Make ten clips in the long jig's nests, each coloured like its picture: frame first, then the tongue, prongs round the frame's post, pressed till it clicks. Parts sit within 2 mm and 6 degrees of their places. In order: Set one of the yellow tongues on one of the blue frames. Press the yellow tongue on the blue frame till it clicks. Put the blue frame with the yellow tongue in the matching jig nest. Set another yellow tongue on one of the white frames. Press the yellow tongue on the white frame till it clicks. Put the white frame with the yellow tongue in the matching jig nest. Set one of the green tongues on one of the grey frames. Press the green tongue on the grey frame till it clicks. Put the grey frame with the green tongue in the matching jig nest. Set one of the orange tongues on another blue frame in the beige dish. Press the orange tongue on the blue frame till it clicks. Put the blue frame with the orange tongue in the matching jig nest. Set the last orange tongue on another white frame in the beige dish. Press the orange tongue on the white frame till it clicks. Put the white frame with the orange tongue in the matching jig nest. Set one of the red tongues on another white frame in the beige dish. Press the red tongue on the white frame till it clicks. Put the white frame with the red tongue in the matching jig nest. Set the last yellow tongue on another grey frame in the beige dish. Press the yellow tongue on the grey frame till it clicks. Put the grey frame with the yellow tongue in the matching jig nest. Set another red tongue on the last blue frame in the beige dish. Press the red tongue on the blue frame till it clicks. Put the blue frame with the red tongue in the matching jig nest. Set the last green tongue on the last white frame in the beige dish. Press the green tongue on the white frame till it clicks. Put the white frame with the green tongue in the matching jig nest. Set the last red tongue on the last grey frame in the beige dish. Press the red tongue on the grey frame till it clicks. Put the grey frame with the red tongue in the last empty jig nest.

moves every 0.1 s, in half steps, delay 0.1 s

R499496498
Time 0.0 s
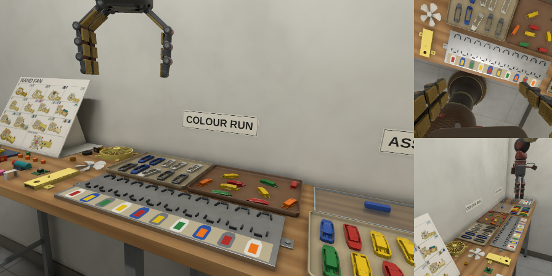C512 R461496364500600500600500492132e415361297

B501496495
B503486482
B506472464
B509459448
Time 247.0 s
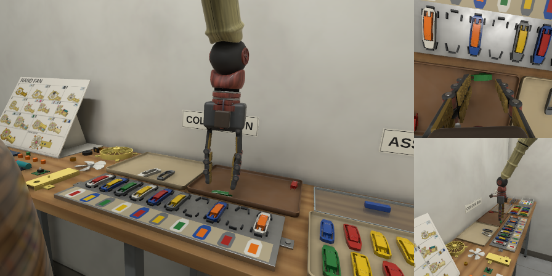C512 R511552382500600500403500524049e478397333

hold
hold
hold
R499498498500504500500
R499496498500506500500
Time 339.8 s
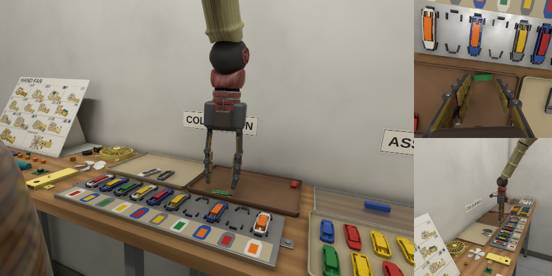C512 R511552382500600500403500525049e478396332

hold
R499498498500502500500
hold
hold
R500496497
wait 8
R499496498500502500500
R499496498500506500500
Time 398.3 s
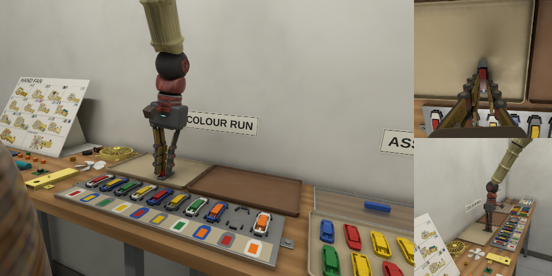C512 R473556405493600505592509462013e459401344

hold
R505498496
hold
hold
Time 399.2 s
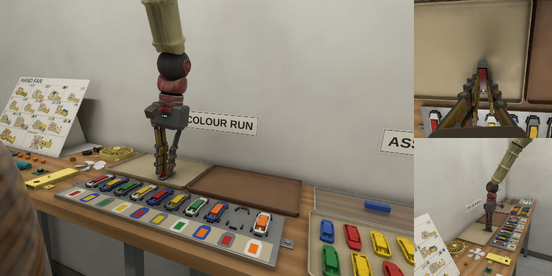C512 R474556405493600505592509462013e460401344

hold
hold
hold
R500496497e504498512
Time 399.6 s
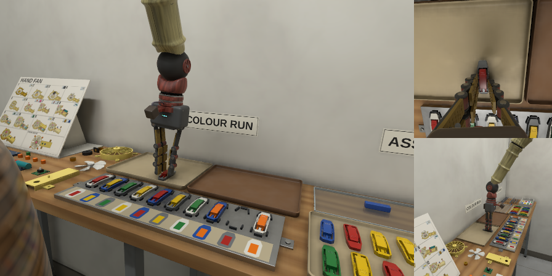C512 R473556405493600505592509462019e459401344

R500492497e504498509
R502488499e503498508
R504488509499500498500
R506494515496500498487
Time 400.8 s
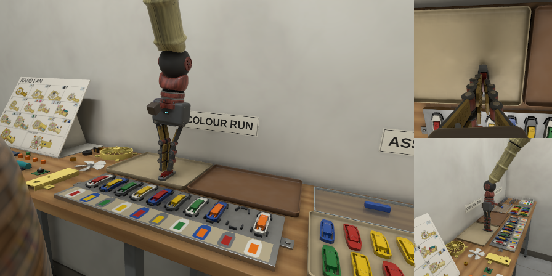C512 R474554408494600503592507462003e459401346

R500502497
R499506496
R498510494
R497514492
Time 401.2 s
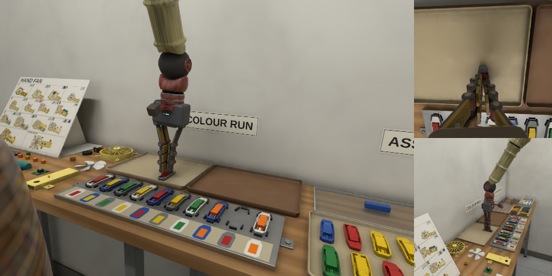C512 R474555408494600503592507462003e459402347

R496520491
R494526489
R496530488
R495536486
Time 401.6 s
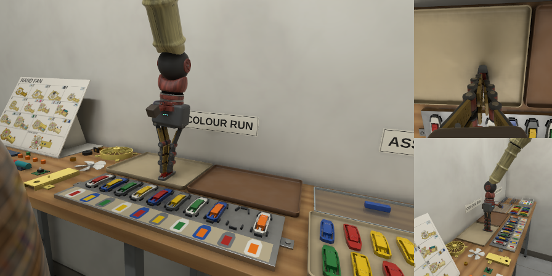C512 R474556408494600504592507462000e459402347

R495540484
R495536484
R496538481
R496540481
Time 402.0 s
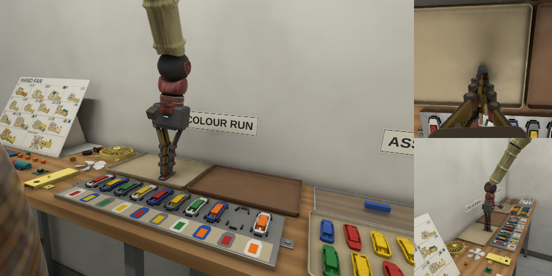C512 R474557408494600504592507462000e460403347

hold
hold
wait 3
R496530485
R498520487
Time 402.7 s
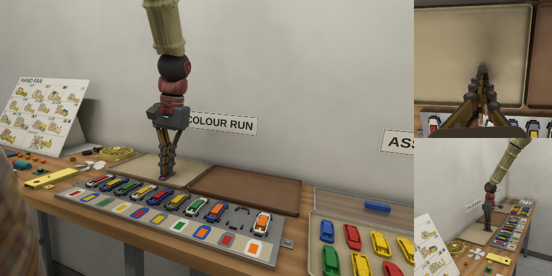C512 R474557408494600504592507462000e460403348

R498510491
R498502494497500500528
R499494496495500494500
R500488497496498488500
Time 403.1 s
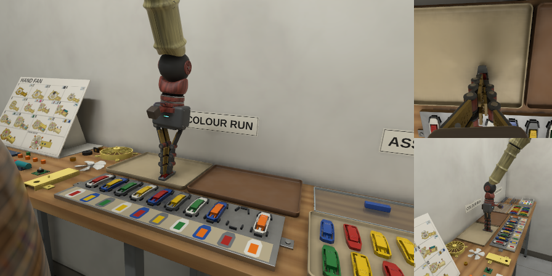C512 R474557408495600502592506462000e459403348

R500486497497498490500
hold
R502500496
R502508496
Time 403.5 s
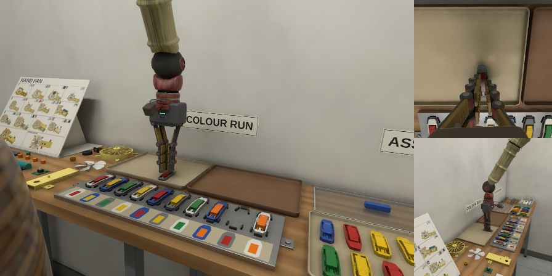C512 R474555408500600500593500463011e457401347

R500510497
R500506500
hold
R500498497
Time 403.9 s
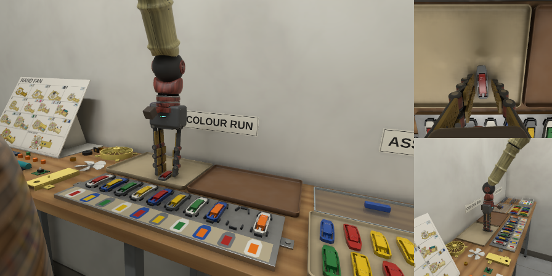C512 R474557408500600500593500463034e457403348

R500496497500500500483
hold
hold
hold
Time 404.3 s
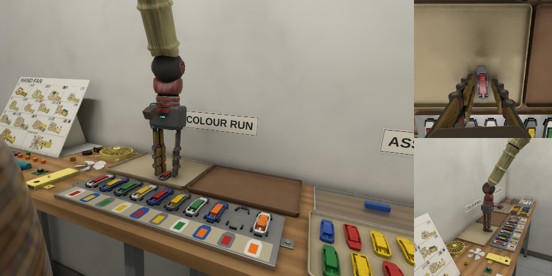C512 R474557408500600500593500463031e457403348

hold
hold
hold
hold
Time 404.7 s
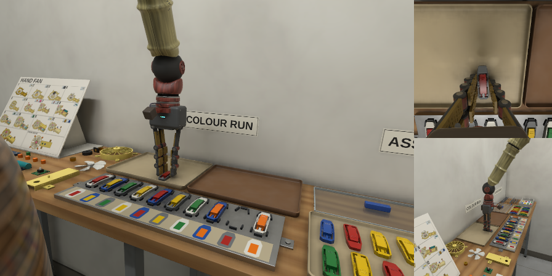C512 R474557408500600500593500463023e457403348

R500498497500500500490
hold
hold
hold
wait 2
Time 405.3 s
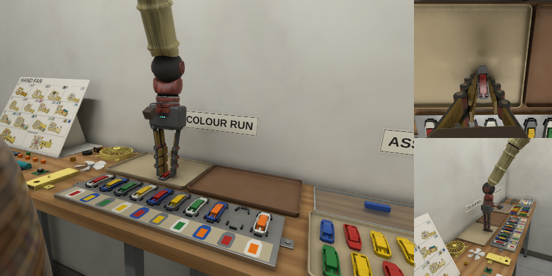C512 R474557408500600500593500463022e457403349

hold
hold
R500478497
R504460495
R514458485
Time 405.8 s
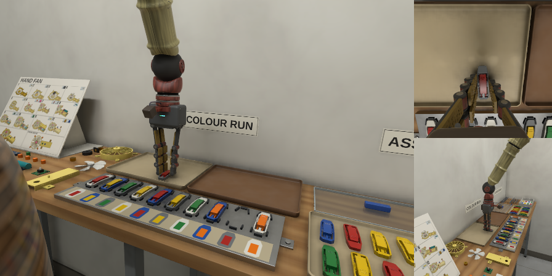C512 R475554408500600500593500463022e457400347

R526474465498502501500
R545482444497502502500
R560482427
R573484410497502502500
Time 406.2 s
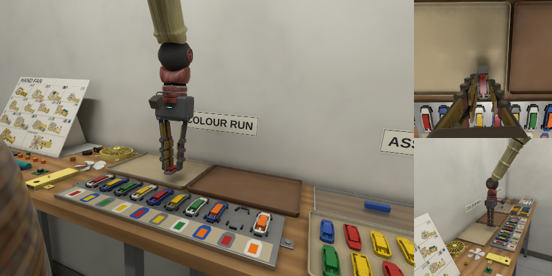C512 R483550398499600499592501462022e462395341

R578486401496502501500
R580492397493502500500
R580496400
R580500400494502502500
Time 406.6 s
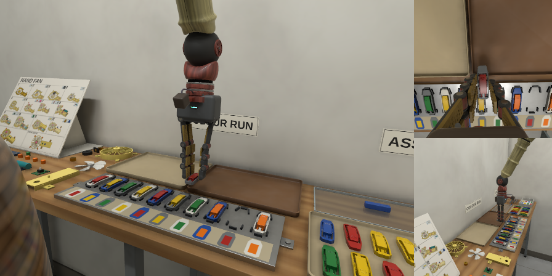C512 R497548380498600496592501461022e470392333

R578504401494502502500
R573508408
R564510419494502499500
R547510440
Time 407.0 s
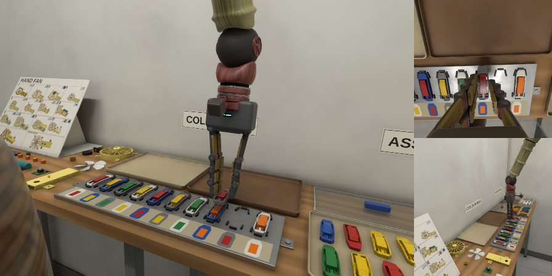C512 R514550358496600494591501459022e483391323

R530510460
R513506480
R502500493
hold
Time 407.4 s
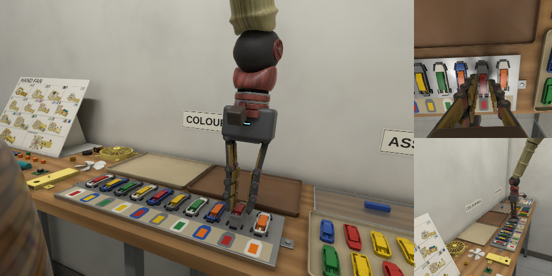C512 R518552353496600492591500459022e486392321

hold
hold
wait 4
R497504500
R497508500
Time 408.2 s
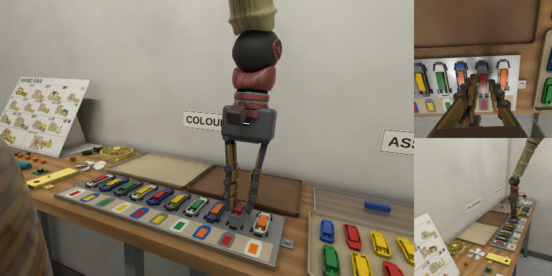C512 R518552353496600492591500459022e486392321

R499510498
R500508500
hold
R498500501
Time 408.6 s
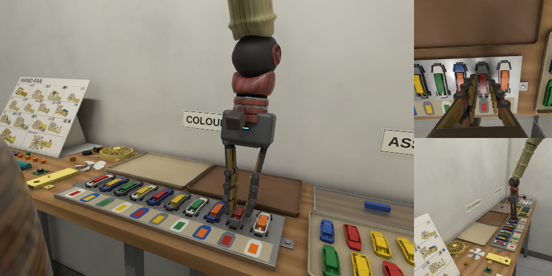C512 R518554353496600492591500459022e487393322

R500498503503502498500
R500498503505502496500
R499498498506502498500
R499498498506500498500
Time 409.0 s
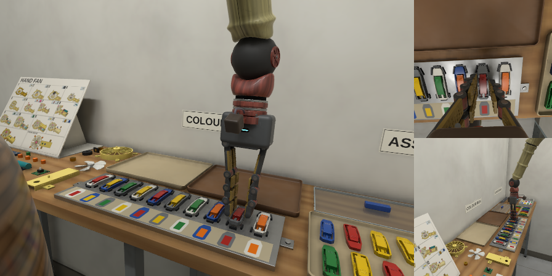C512 R518555354498600494591500458022e487393322

R499500498506498498500
hold
R500498497502496499500
hold
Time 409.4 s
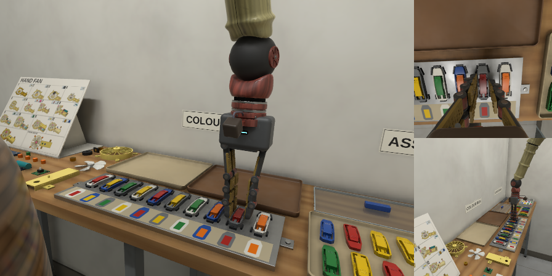C512 R518555354499600498591500459022e487393321

R499498498502498499500
R498500497503500498500
R498500497504502499500
R498500497
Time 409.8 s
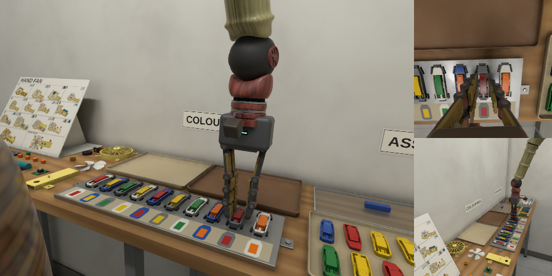C512 R518556353500600499592500460022e486393320

hold
hold
hold
R499498498502500499510
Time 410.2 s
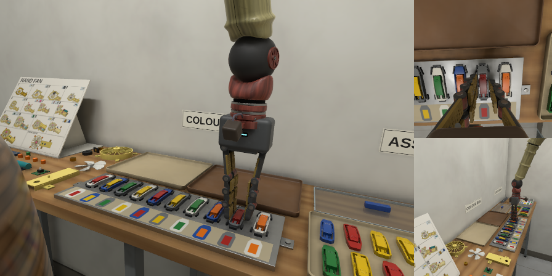C512 R518556353499600500591500459022e487393320

R499498498502500499509
hold
hold
hold
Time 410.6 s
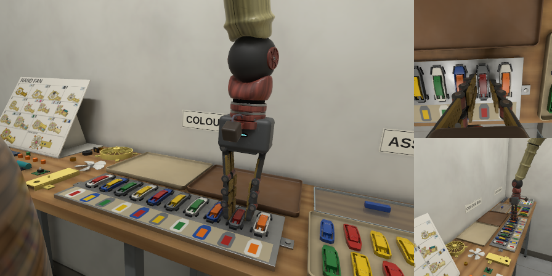C512 R518556353500600500591500459030e487393320

R499496498
R499486498
R499468498
R493456500500500500540
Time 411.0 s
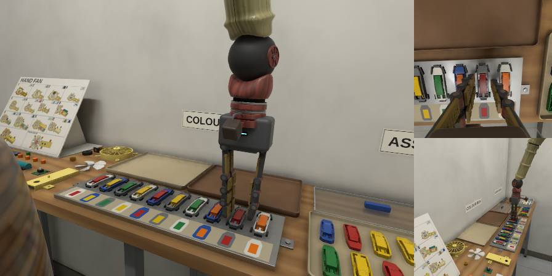C512 R518554353500600500591500459031e486391319

R479458506500500500540
R464456515500500500540
R446446525499500498540
R431430532500500500540
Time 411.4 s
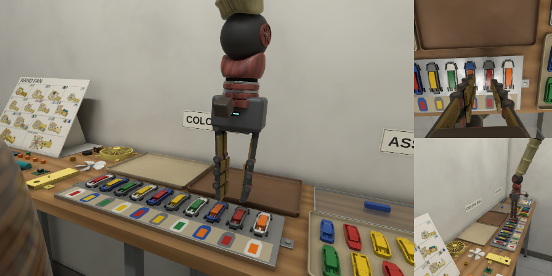C512 R511544356500600500591500459034e478384317

R421420534500500500540
R416416535498500501538
R415414534
R421418534
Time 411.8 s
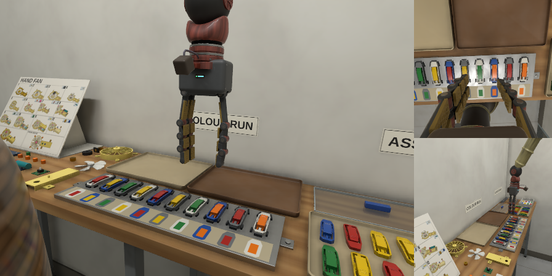C512 R495528364501600500591499459067e463373313

R428426531
R444440525
R459456516
R476474508
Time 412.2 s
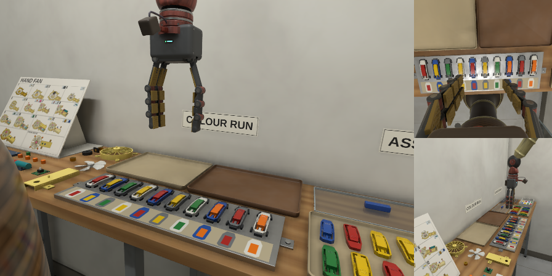C512 R482516369501600499591499459079e454367308

hold
hold
hold
hold
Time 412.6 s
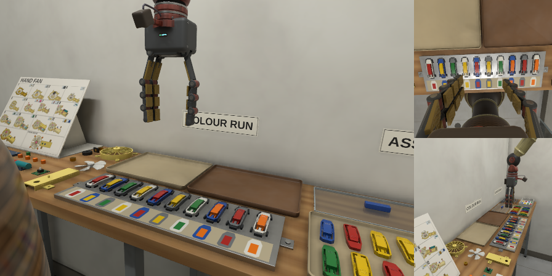C512 R481514370500600499591500459079e453366308

hold
hold
R502496496
hold
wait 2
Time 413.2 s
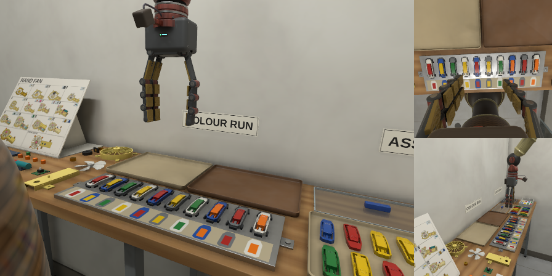C512 R481514370500600499591500459079e453366307

R500498497
hold
hold
hold
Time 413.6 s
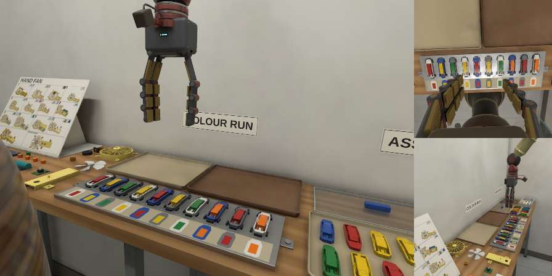C512 R481514370500600499591500459079e453366308

hold
hold
hold
hold
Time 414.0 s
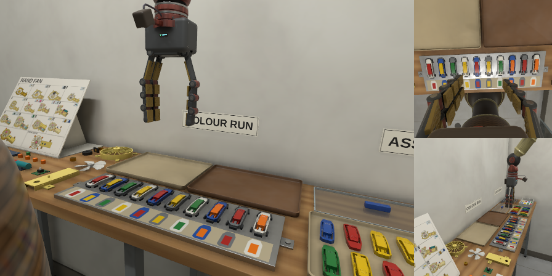C512 R481514370500600499591500459079e453366308

done
